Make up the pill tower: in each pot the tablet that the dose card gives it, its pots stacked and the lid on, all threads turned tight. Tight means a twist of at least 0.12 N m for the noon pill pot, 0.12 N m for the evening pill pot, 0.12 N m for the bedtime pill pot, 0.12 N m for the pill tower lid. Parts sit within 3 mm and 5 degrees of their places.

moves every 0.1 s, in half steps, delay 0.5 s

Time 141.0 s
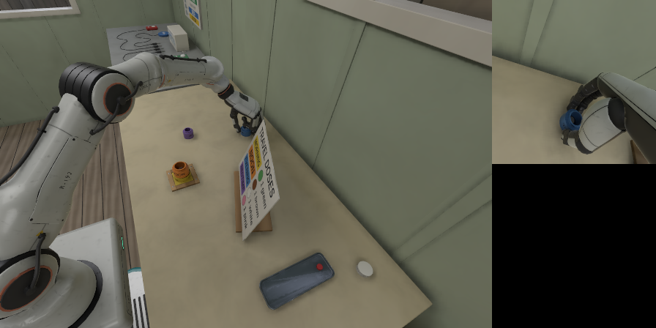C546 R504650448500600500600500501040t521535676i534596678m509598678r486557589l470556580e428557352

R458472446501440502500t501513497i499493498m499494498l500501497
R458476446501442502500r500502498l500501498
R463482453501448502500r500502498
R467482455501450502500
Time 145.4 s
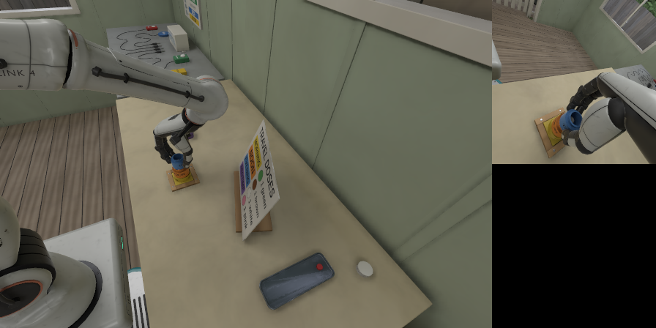C546 R446633381500600500413500549040t521535676i534595678m509597678r486561580l469560572e415521304

R498504497500572500500t502514498m500495499
R498504497502584499500
R498504497502590499500
R498504497502580499500m500494498
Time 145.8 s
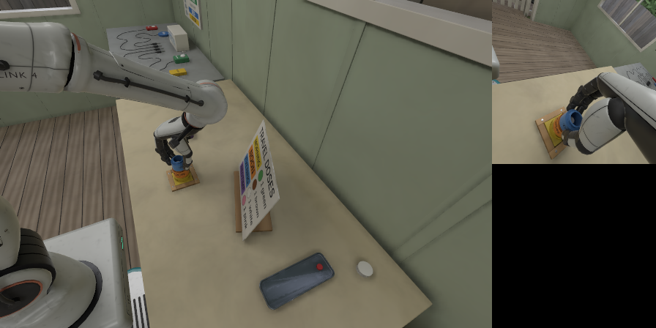C546 R446635381499600499415500553040t521535676i534594678m509597678r486561580l469560572e415520303

R498504497500564497500
R499504498500552497500
R498506497500548497500
R498506497500542497500
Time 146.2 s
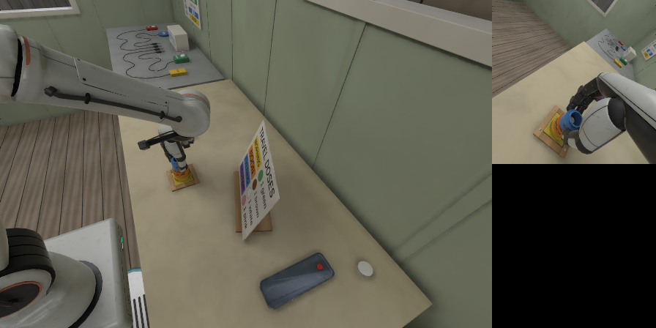C546 R446635381499600499451500587039t521535677i534594678m509597678r486561580l469560572e405517293

R498504497500536497500
R498506497502532499500
R499506498500530500500
R499504498499526498500
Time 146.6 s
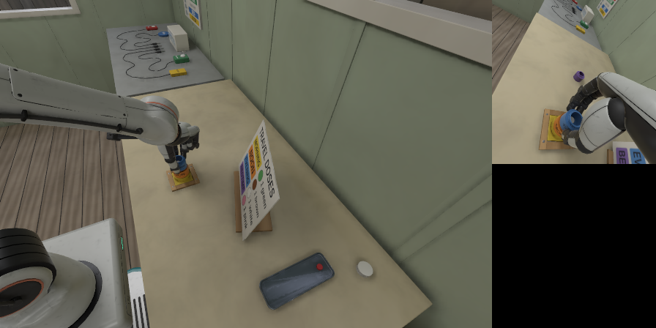C546 R446635382499600499505501600039t521535677i534595678m509597677r486561580l469560572e393517280

R499506498499524498500
R498506497500524500500
R498506497500524500500
R499506498500524500500t503512497i499493498
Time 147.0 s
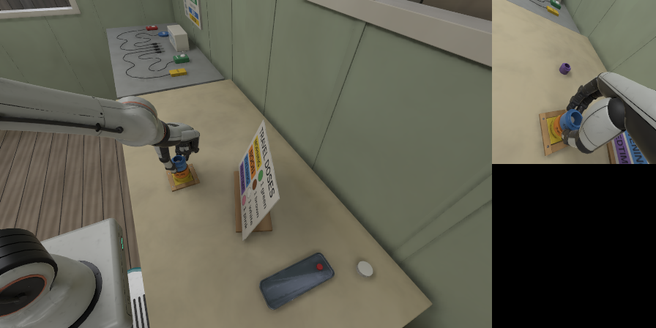C546 R446635382499600500532500595039t521536677i534595678m509597678r486561580l469560572e390517275

R499506498499524498500
R499506498497526500500
R499504498498530501500
R499504498500532500500
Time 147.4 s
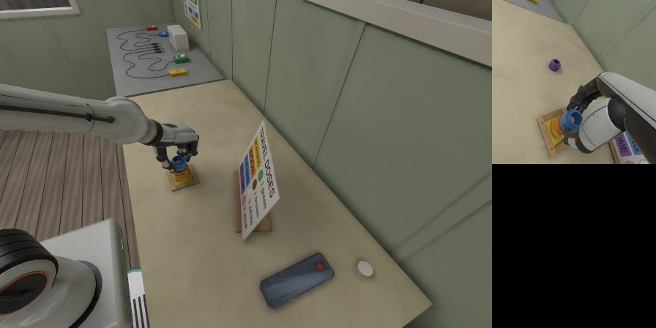C546 R446635382500600500547500588039t521536677i534595678m509597678r486561580l469560572e390517274

R499504498500536500500
R499504498498548501500
R499504498497560500500
R500504500499566498500
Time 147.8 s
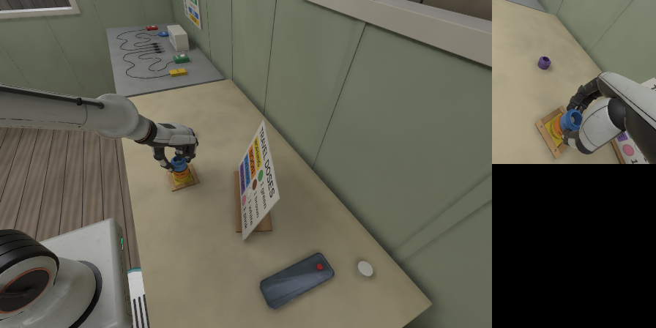C546 R446635382500600500565500576039t521536676i534595678m509597677r486561580l469560572e391517273

R500504500497580500500
R500504500498594501500
R500506500498604501500
R500504500497606502500
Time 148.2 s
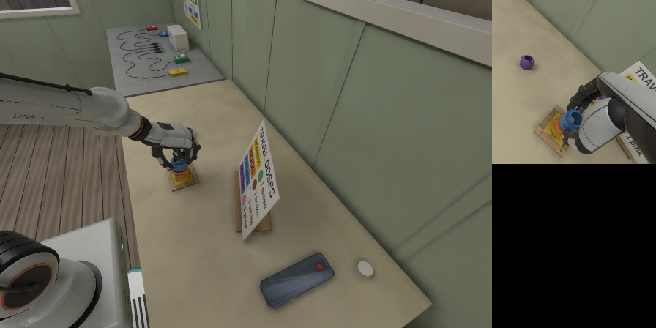C546 R446635382499600501583500556039t521536676i534595678m509597677r486561580l469560572e393517275

R500504500497606502500
R502506499497606502500
R502506499500608503500
R500504497500608503500
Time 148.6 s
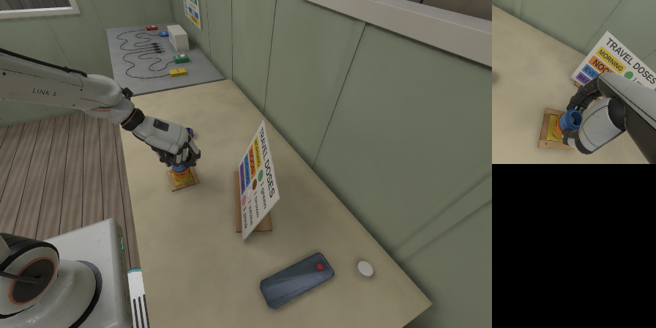C546 R447635382500600501600500500039t522535676i534595678m509597677r486561580l469560572e398517289

R500504497500608503500
R500506497500606503500
R500506497500606503500
R500504497501608504500
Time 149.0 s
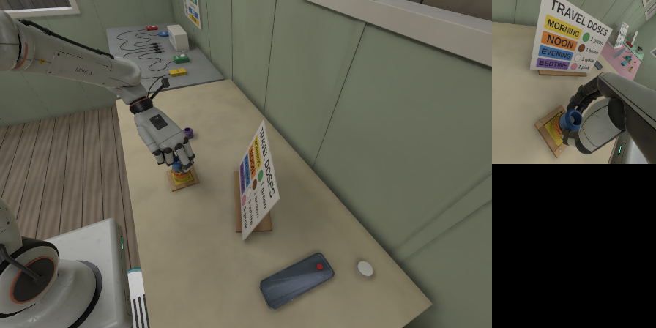C546 R447635382501600501569500428039t522535676i534595678m509597677r486561580l469560572e402521313

R500504497502602503500
R499504496502598503500
R499504496502578503500
R500504497503560500500
